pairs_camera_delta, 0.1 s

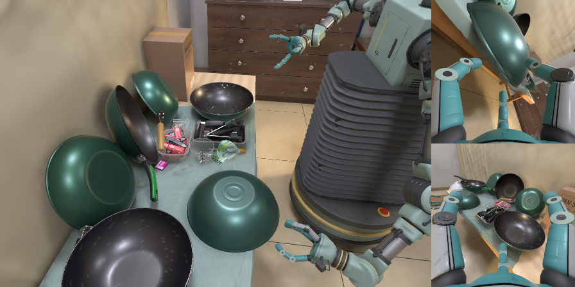R 300 -423 1192, -79 45 -42, -55 -23 80, 142, tips 0 -82 147, 71 41 147, -71 41 147. L 227 285 828, -86 -37 35, 5 -74 -67, 84, tips 0 50 147, 43 -25 146, -43 -25 146. Camera 763, 0 -76 -65

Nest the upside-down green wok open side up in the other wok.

R: position x=+0 y=+0 z=+0 | L: position x=-10 y=-4 z=+3 rotation rx=+0.0 ry=+0.0 rz=-0.1 grip=+1 thumb thumb_x=+0 thumb_y=-1 thumb_z=+0 index index_x=+0 index_y=+0 index_z=+0 middle middle_x=+0 middle_y=+0 middle_z=+0
